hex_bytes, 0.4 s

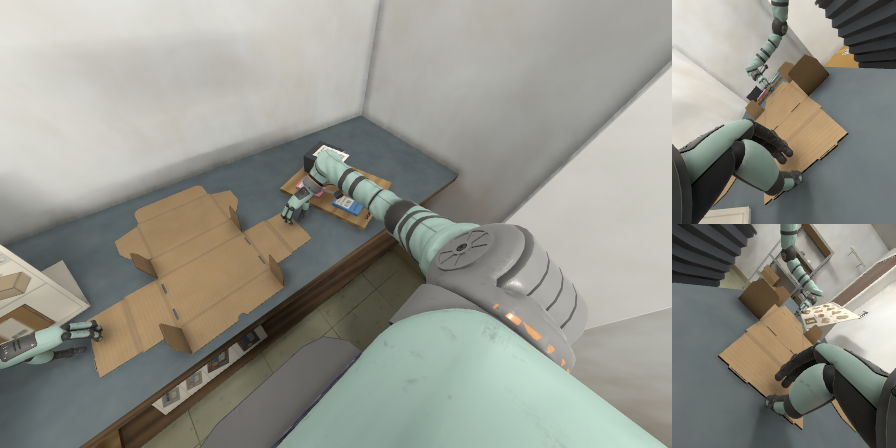R -95 569 454, -18 97 -14, -77 -23 -60, 21, tips 13 23 105, 18 56 105, 3 56 105. L -495 569 94, 16 97 17, -67 23 -70, 20, tips 13 -23 104, 18 -56 105, 4 -56 105. Base. Camera 591, 5 79 62, 100 -7 0

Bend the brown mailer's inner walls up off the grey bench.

7F185586B800800800BED8008008008008008008008008007FA7A3866800800800C27800800800800800800800800800800800800
